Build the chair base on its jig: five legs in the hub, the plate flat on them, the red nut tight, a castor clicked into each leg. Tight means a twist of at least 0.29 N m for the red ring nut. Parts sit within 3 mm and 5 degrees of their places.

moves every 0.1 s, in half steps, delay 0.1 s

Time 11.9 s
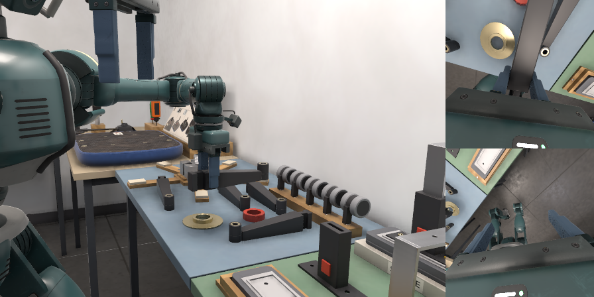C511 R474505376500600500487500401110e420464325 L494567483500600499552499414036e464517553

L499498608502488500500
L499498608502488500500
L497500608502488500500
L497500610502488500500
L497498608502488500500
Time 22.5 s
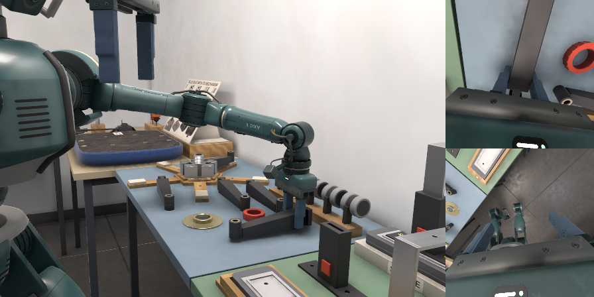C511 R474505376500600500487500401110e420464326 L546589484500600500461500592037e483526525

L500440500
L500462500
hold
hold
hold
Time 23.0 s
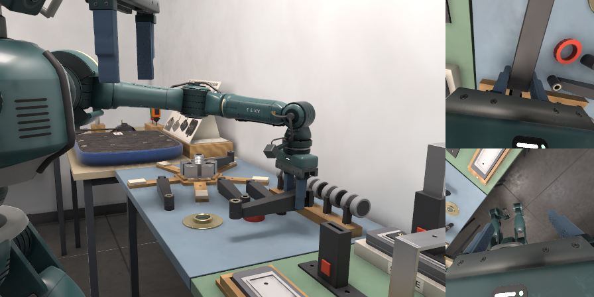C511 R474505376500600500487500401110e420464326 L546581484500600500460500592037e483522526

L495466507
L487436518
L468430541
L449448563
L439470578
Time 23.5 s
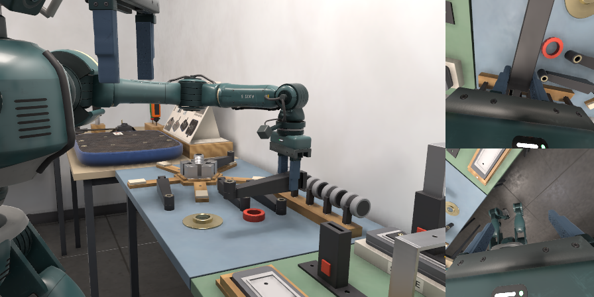C511 R474505376500600500487500401110e420464326 L539569492501600500460500592037e478517536

L434486585
L432496586
L431500586
L432500586
L433498588
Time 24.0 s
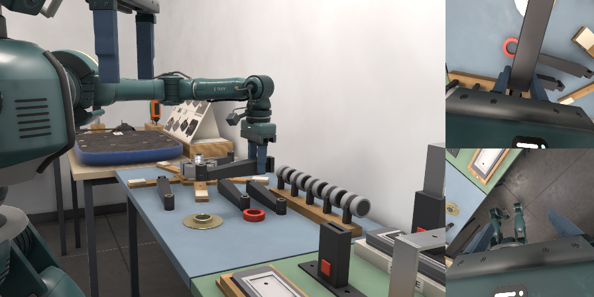C511 R474505376500600500487500401110e420464325 L521567515500600499460501592037e459516557

L432498586
L432500584
L434500583
L434498585
L434498585
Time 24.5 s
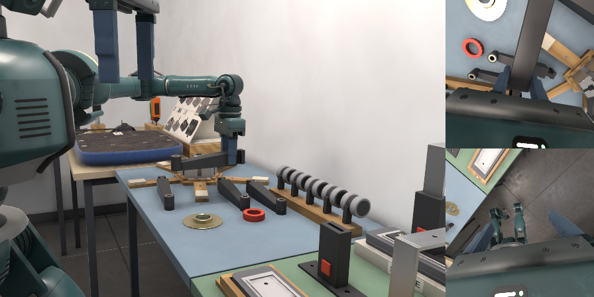C511 R474505376500600500487500401110e420464325 L503567539500600499460501592037e434514570

L432498584
L432498584
Re498500500 L434498583e416494507
L432498586
L432498586
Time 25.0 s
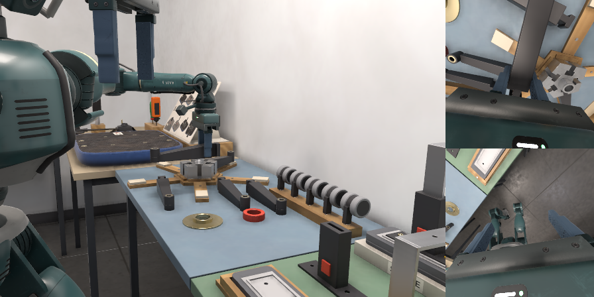C511 R474505376500600500487500401110e420464326 L485567562500600499460501592037e410511573

L432498586
L434500583
L434508583e446496490
L437520577e452500489
L460542553e475500494
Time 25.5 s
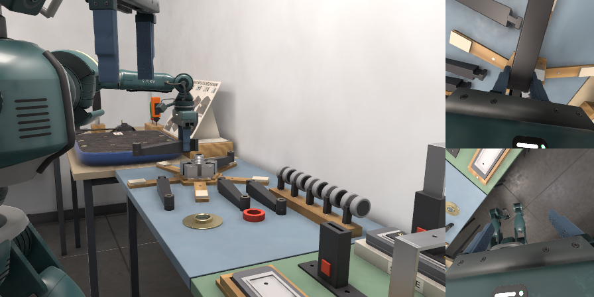C511 R474505376500600500487500401110e420464326 L466569584500600499460501592037e393509570

L480556525e496500499
L493540509e504502501
hold
hold
hold
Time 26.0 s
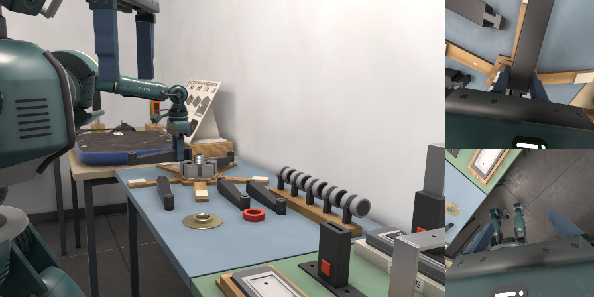C511 R474505376500600500487500401110e420464326 L464577588500600499460501592037e392509570

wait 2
L501504496500498502500
L503508493
L503508495500500502500
L500506498
L500510500
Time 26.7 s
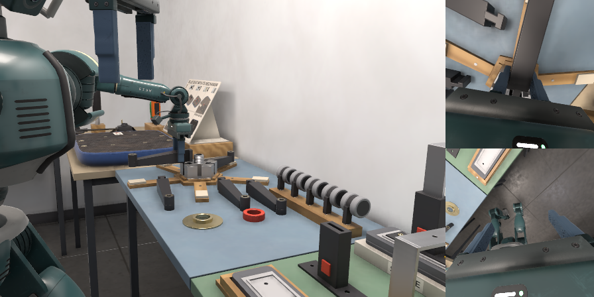C511 R474505376500600500487500401110e420464326 L464579587499600499460500591037e393509570

L500516500
L500526500
L500534500
L500538500
L500534500
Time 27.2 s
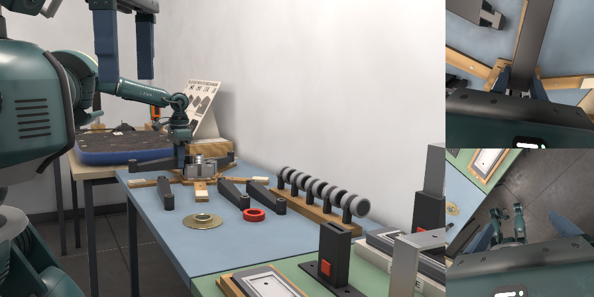C511 R474505376500600500487500401110e420464326 L464586587498600499460500592037e395509571

L500524500
L500514500
hold
hold
L502500500
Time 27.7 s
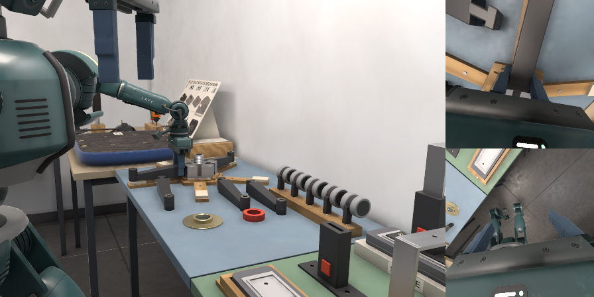C511 R474505376500600500487500401110e420464326 L464591587499600500460500592037e396509571

hold
L500500500500500500517
hold
L500500500
hold
L500494500
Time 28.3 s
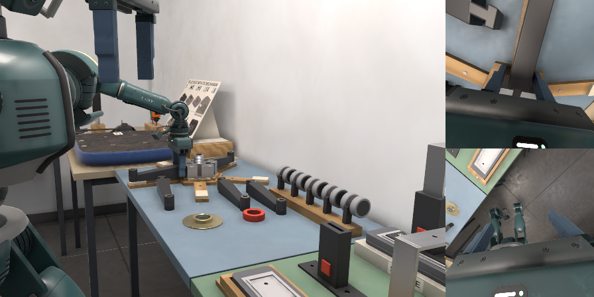C511 R474505376500600500487500401110e420464326 L464591587499600500460500592054e397509571

L500464500e489502498
L500432498e479502495
L509412493500494500500e489502498
L520408487500484500500
L537432478500474500500
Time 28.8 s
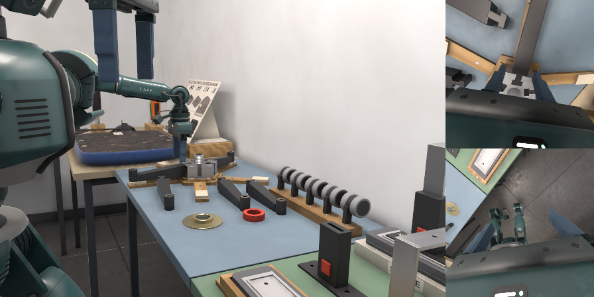C511 R474504376500600500487500401110e420464326 L466573585499600500455500589054e394509571

L550460470500466500493
L556482467500462500500
L556492467500462500500
L556498467500462500500
L556500467500462500500
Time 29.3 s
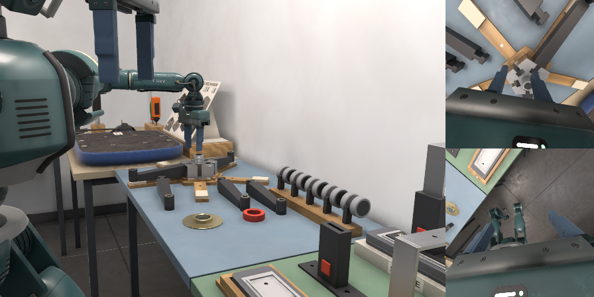C511 R474505376500600500487500401110e420464326 L481567577499600499427500569047e406510573

L554502467500462500500
L553502465500462500500
L554500467500462500500
L556500467500462500500
L556500467500462500500
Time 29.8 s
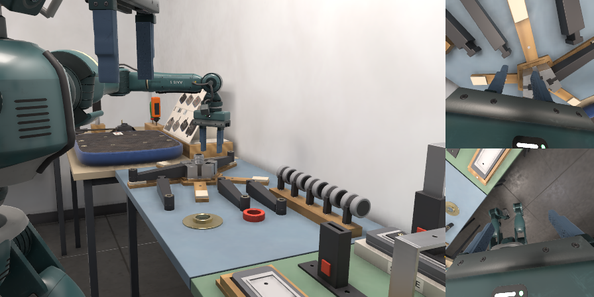C511 R474505376500600500487500401110e420464326 L496567568499600499408499539047e421512572

L555500465502462498500
L554500467502462498500
L554502467500462500500
L556504467500462500500
L555504465500462500500
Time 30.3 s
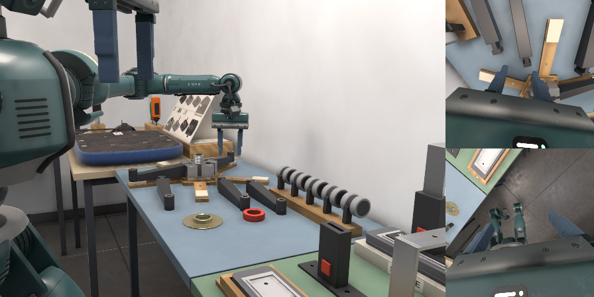C511 R474505376500600500487500401110e420464326 L511567559500600499400500504047e436514569

L554508467502462500500
L554514467502462500500e555504477
L554530467500464500500e556506473
L552544468500464500500e552512472
L537562478500474500500e535514478
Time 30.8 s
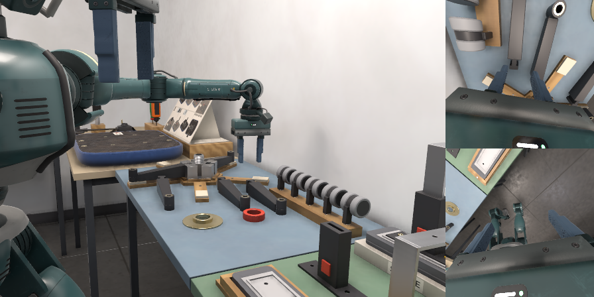C511 R474505376500600500487500401110e420464326 L525574550499600500405499469047e452516562

L520566489500486498500e522518486
L508542497500494498500
L502514498
hold
hold
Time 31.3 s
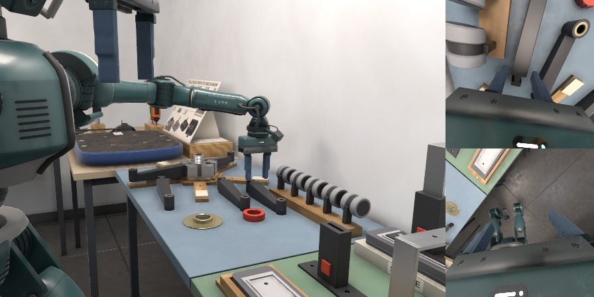C511 R474505376500600500487500401110e420464326 L528583548500600500407500463047e454519560

L500528500500502500500
L498556500500504500500
L498562500
L500546500
L500526500
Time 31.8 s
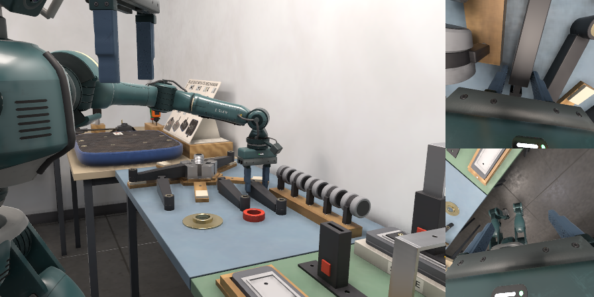C511 R474505376500600500487500401110e420464326 L528594548500600500407500464047e455523559

hold
hold
L500498500500500500460
L500500500500500500460
L500500500500500500460
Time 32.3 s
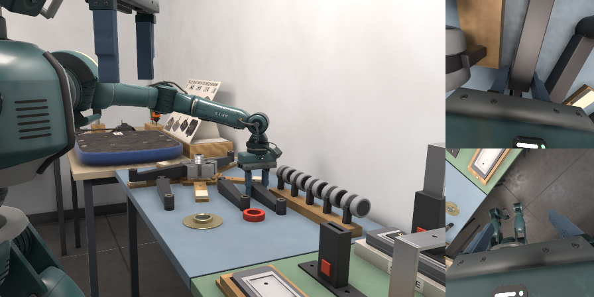C511 R474505376500600500487500401110e420464326 L528595548500600500407500464037e456523559

L500500500500500500490
L500496500500500500490
L500472500500500500490
L500446500
L500434500500500500500
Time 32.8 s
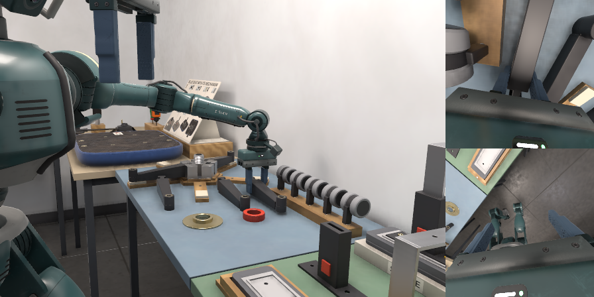C511 R474505376500600500487500401110e420464326 L528589548500600500407500464036e455521560

L500440500
L500462500
hold
hold
hold
L497468505500496500500
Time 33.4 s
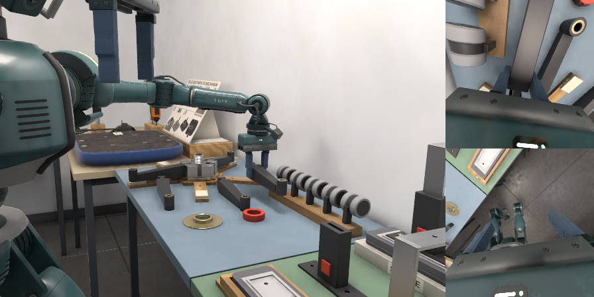C511 R474505376500600500487500401110e420464326 L528581548500600500407500464036e454519560

L492438513500492500500
L480434529500480498500
L468450543498470500500
L466468552498466500500
L466482552500466500500
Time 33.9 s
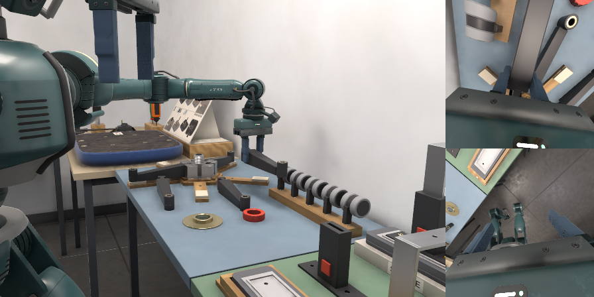C511 R474505376500600500487500401110e420464326 L524569554500600500413500452036e449516563

L463492550500464500500
L463496550500464500500
L466498552498466500500
L468498552498466498500
L466498552500464498500
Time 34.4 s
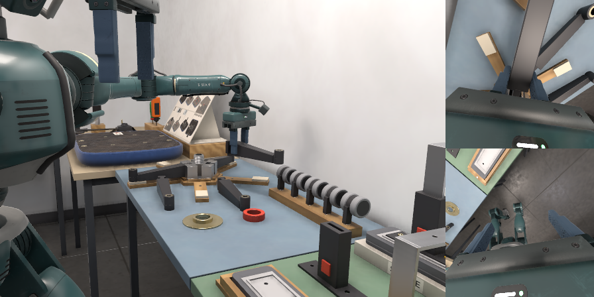C511 R474505376500600500487500401110e420464326 L513567570500600499436499423036e437514569

L464498552500464500500
L464500552500466500500
L466504552500466500500
L466512552500466500500
L467524550500468498500
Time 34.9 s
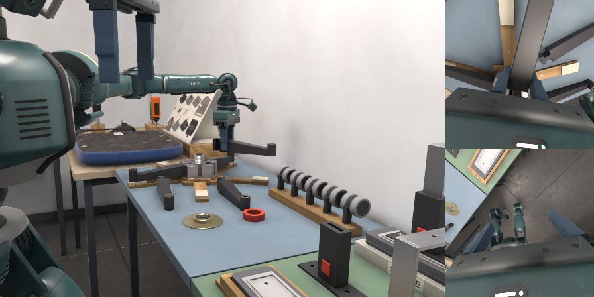C511 R474505376500600500487500401110e420464326 L504568584501600499464500407036e429513571

L477544532500478498500
L488554516502488500500
L497538505
hold
hold
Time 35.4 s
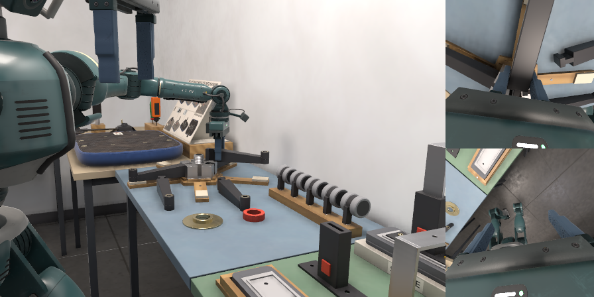C511 R474505376500600500487500401110e420464326 L499578590501600500478500402036e427513571

hold
L500502502498500498500
L501508504
L500514502
L500518500
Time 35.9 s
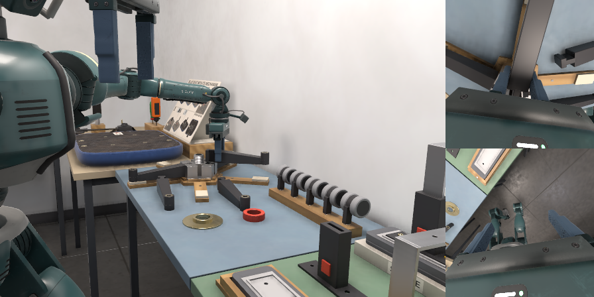C511 R474505376500600500487500401110e420464326 L499579591502600499478499402036e427514571

L500526500
L500534500
L502536500
L502534500
L500524498
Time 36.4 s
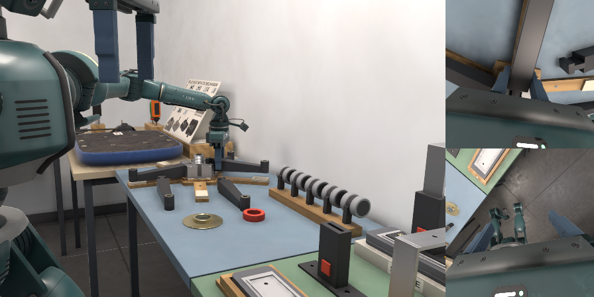C511 R474505376500600500487500401110e420464326 L499588591501600499478499402036e429515571

L500514500
L500506500
hold
hold
L500502500500500498517
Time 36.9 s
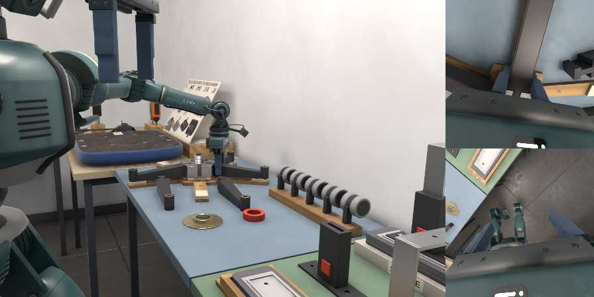C511 R474505376500600500487500401110e420464326 L499590591501600499478500402036e429515571

hold
hold
hold
L500480500
L500444500
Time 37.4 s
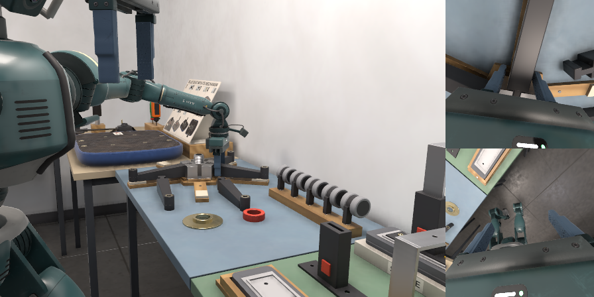C511 R474505376500600500487500401110e420464326 L499590591502600499478500402053e428515571

L501418494500506500500
L503410483500514502500
L504424471500522502500
L506450459500532500500
L508472450500538500500
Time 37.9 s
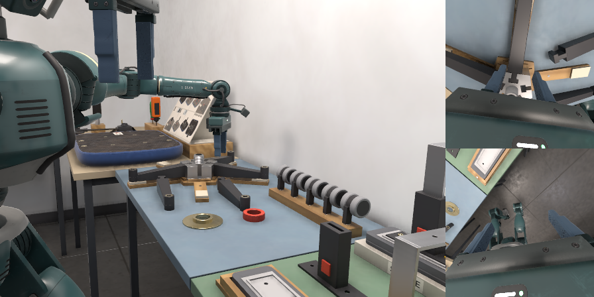C511 R474505376500600500487500401110e420464326 L500570586502600499466500406053e425512572

L508486450500538502500
L508494450500538502500
L508498448500538502500
L508500450500538500500
L508504450500538500500
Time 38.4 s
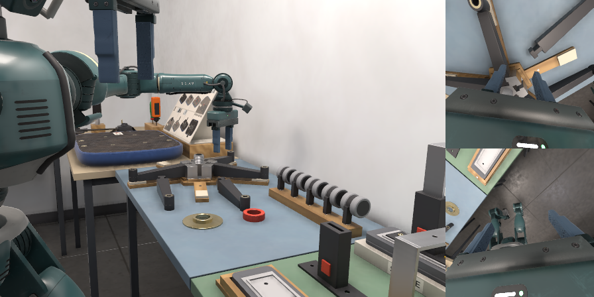C511 R474505376500600500487500401110e420464326 L502567572501600500435500424053e427513571

L508508450500538500500
L508512450500538500500
L508520450500538500500
L508534450500540500500
L508550458500534500500
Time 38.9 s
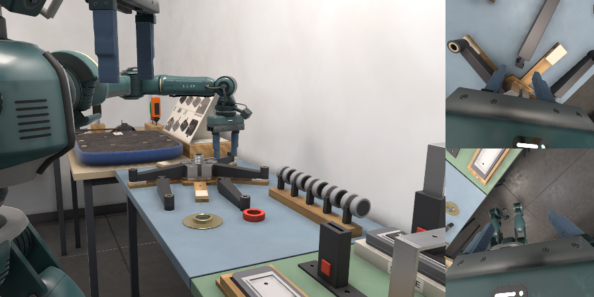C511 R474505376500600500487500401110e420464326 L505571558501600500412500453053e431514571

L506566473500520502500
L502558486500510500500e514504498
L501528494e504498501
Le500498500
hold
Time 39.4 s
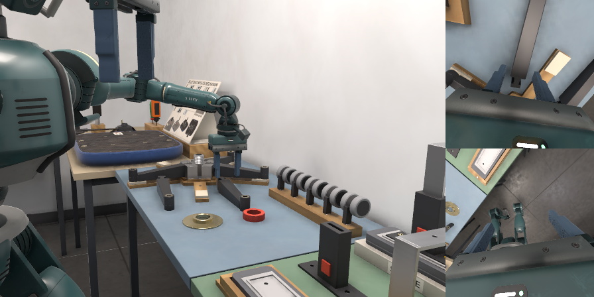C511 R474505376500600500487500401110e420464326 L506583553500600500406500466053e433515570

hold
L495530507
L492558513498502502500
L494564511
L498548502500500500500
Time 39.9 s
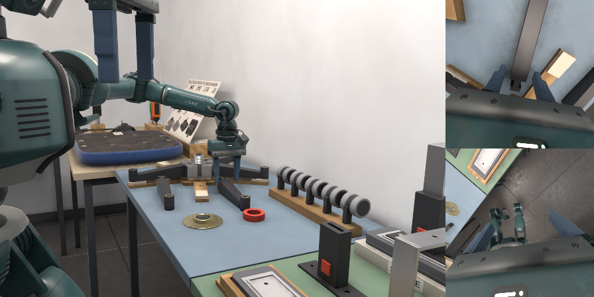C511 R474505376500600500487500401110e420464326 L505591555499600499406499467053e434517570

L500526498
hold
hold
L500500500500500500460
L500500500500500500460
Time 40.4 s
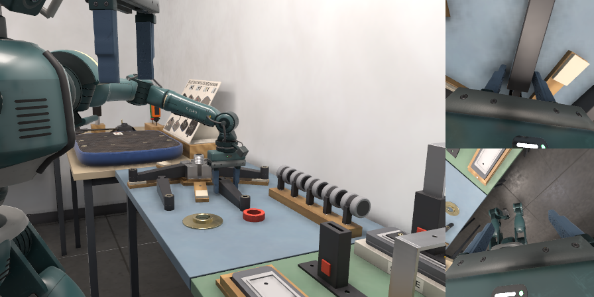C511 R474505376500600500487500401110e420464326 L504595555499600500406499466053e435517569

L500500500500500500460
L500500500500500500460
hold
hold
L500494500
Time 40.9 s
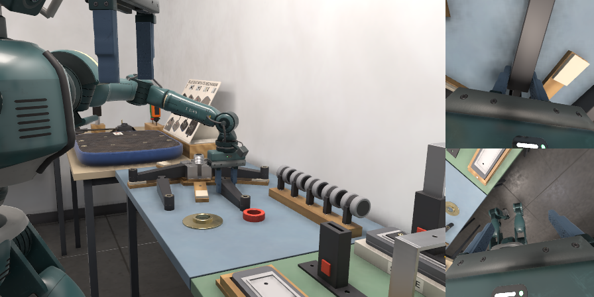C511 R474505376500600500487500401110e420464326 L504595555500600500406499466036e435517569

L500472500
L502446500
L500434500
L500440500
L500464500
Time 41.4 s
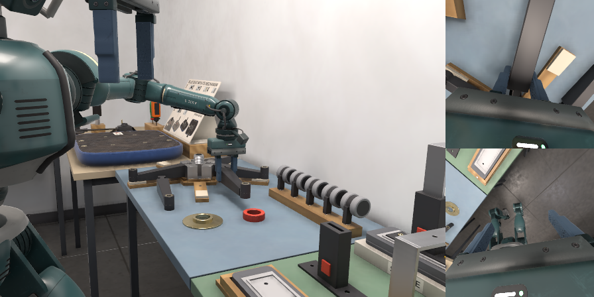C511 R474505376500600500487500401110e420464326 L505583555500600500406500466036e432515570

hold
hold
hold
L496470503500502500500
L489440510500504498500
L472432527498508498500
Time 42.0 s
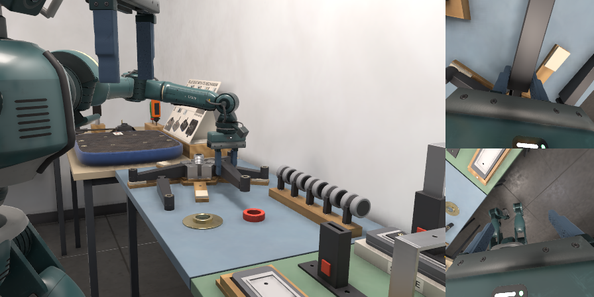C511 R474505376500600500487500401110e420464326 L504577555500600500405500467036e430514571

L455442546498514500500
L443464560500518500500e435490510
L436484567500522500500e427494510
L433506565498522500500e428494505
L439524560498520500500e439494501
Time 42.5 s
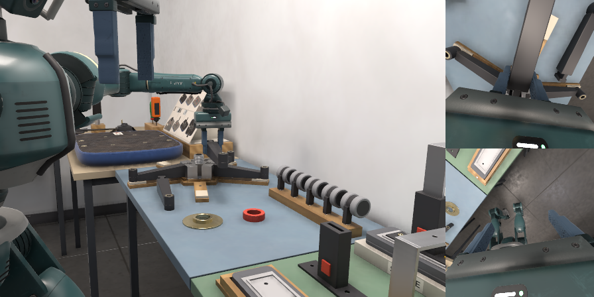C511 R474504376500600500487500401110e420464326 L490567569500600499402500483036e413511573

L460546539500512500500
L482554517
L497536505500502500500
hold
hold
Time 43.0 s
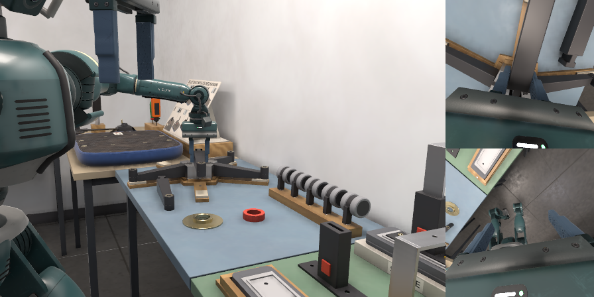C511 R474505376500600500487500401110e420464326 L483578577500600499400500491036e409510573

hold
L500498500
hold
L500504498
L501508494
L501508494498500500500
L500506498
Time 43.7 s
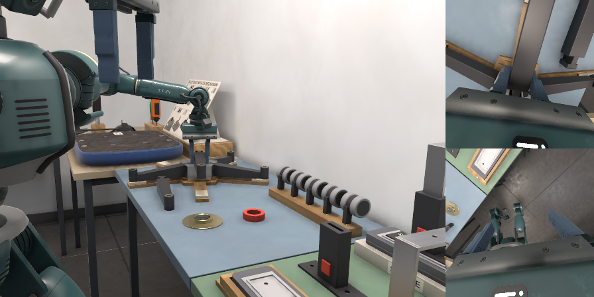C511 R474505376500600500487500401110e420464326 L483579576500600499400500491036e409510573

L500508500
L500516500
L500526500
L500534500
L500536500
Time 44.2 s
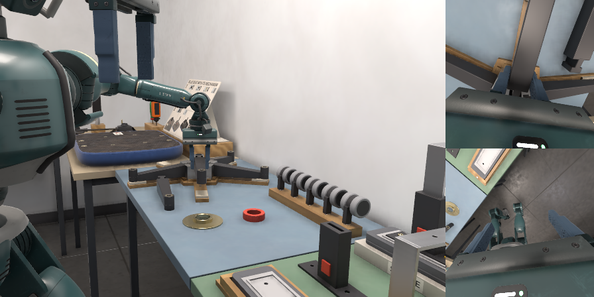C511 R474505376500600500487500401110e420464326 L483585576500600499400500490036e410510573

L500536500
L500526500
L500514500
L500504500
hold
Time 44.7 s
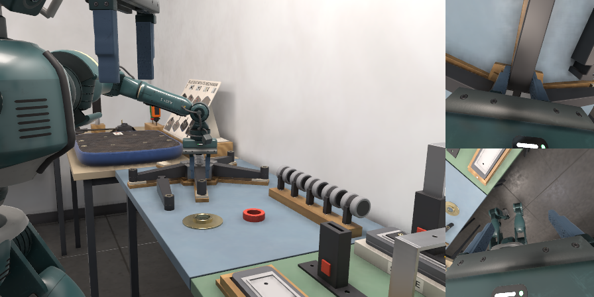C511 R474505376500600500487500401110e420464326 L483591576500600499400500491036e412511573

hold
L500502502504500501500
L501504504510500500500
L499506506514500502500
L499508508519500503500
L499508508521500503500
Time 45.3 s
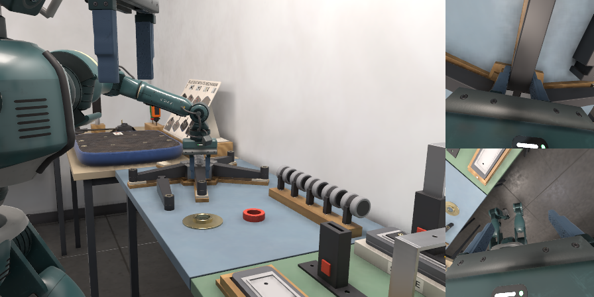C511 R474505376500600500487500401110e420464326 L483591576500600505400500490037e413510573

L500510510521500503500
L500512512519500503500
L498514512519500503500
L498514514521500503500
L499516516521498505500
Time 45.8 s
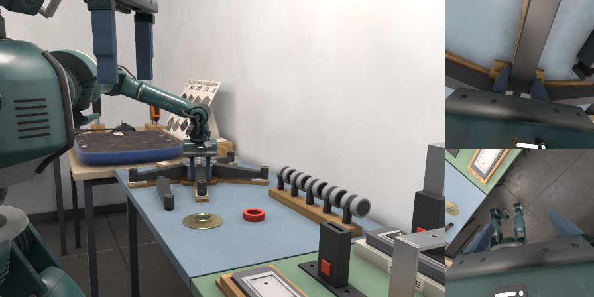C511 R474505375500600500487500401110e420464326 L483591577499598518400500491037e414510573

L499516516519498503500
L499516516519500503500
L499512518517500503500
L499508518513498504500
L499508516511498502500
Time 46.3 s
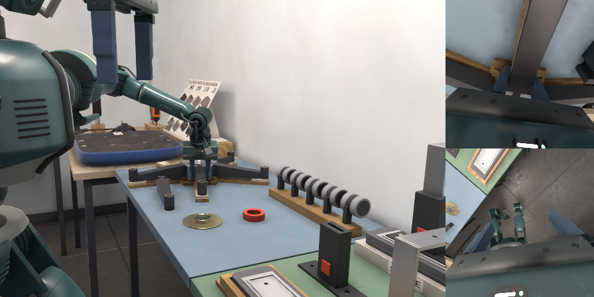C511 R474505375500600500487500401110e420464326 L483592577497595530400500491037e416511573

hold
hold
L499508516506498501517
hold
L499508516
